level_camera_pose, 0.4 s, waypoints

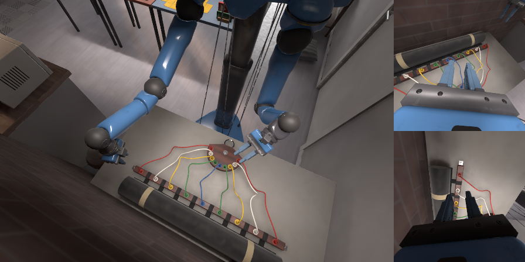R -342 776 237, 0 100 0, 15 0 99, 30. L 166 704 219, -72 58 -40, -48 0 88, 27. Base. Camera 1080, -1 90 43, 100 1 0
R415694309500600500515500599030 L542676305428558460452500588027 B500500500

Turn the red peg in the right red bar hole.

done
